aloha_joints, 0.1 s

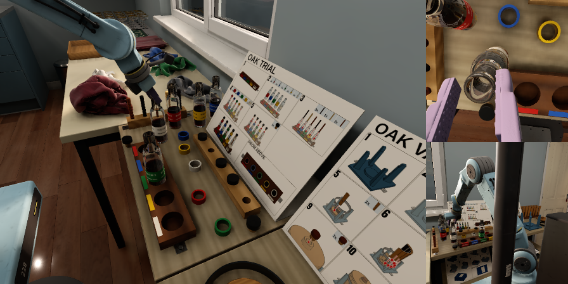R joints -49 26 -34 106 17 33 156, 569 203 161, 42 11 -90, 27 -96 1, 35. Torso joints 405. Base. Camera 460 -444 477, 33 73 -60, 91 -41 1
[-0.851, 0.446, -0.600, 1.858, 0.298, 0.573, 2.722, 0.49, 0.405, 0.000, 0.000, 0.000]

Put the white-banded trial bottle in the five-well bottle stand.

[-0.844, 0.455, -0.587, 1.871, 0.317, 0.546, 2.716, 0.01, 0.405, 0.000, 0.000, 0.000]
